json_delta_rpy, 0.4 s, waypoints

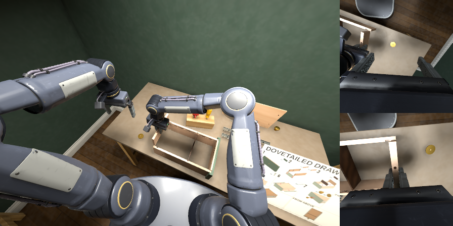R 407 138 954, 1 0 -100, 25 97 0, 12. L 372 301 1126, 0 0 -100, 0 100 0, 110. Base. Camera 48 15 1582, 62 11 -78, 17 -99 0

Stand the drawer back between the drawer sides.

{"right": {"position": {"x": -4.4, "y": -18.8, "z": -11.5}, "rotation": {"roll": -0.1, "pitch": 0.1, "yaw": 0.0}, "grip": 0.00}, "left": {"position": {"x": 0.0, "y": -0.1, "z": -0.2}}, "base": {"forward": 0.0, "left": -0.2, "turn_left": 0.0}}
